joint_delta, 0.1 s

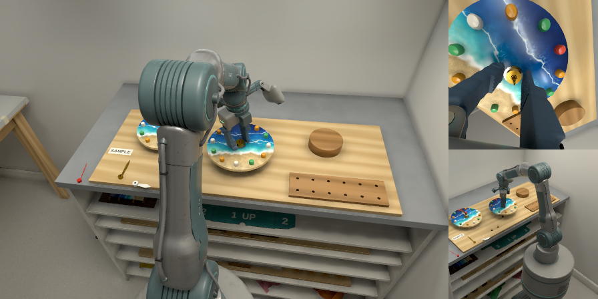R joints 1 16 108 -9 50 137, 543 -40 83, 11 -12 -99, 72 -68 16, 36. Torso joints 49. Base. Camera -201 -171 789, 68 19 -71, 21 -98 -5

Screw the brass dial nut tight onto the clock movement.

R513490513557467164500 B500500500
